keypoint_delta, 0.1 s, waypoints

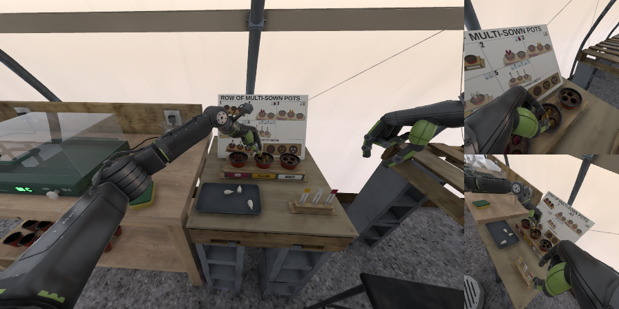R 324 207 275, -24 97 -11, -44 -1 90, 12, tips 15 28 125, 15 66 125, 6 44 74, -10 40 66, -21 39 59. L 104 341 502, 51 82 -26, -43 -1 -90, 1, tips 17 -35 125, 16 -59 126, 7 -44 69, -10 -41 61, -21 -41 55. Base. Camera 461, 0 59 81, 100 0 0

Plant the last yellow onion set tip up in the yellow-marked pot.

R500500500497500504501500496t500500499i500500500m500500500r500500499l499500500 L495517519530478499525477491t500495499i501504499m500500500r500501501l500500500 B500501500
